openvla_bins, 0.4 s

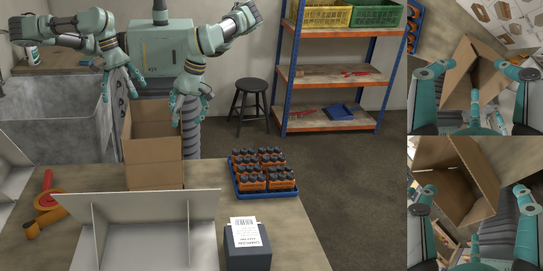R -254 -146 1186, 30 88 36, -45 -20 87, 142, tips 0 -82 147, 71 41 147, -71 41 146. L -65 -56 1067, -25 84 47, -35 38 -86, 80, tips 0 48 147, 41 -24 147, -41 -24 147. Base. Camera 1695, 0 -85 -53

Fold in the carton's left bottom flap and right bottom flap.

133 116 136 101 105 153 255 128 128 128 128 128 128 128 128 128 123 136 128 110 148 105 143 128 128 128 128 128 128 128 128 128 128 128 128
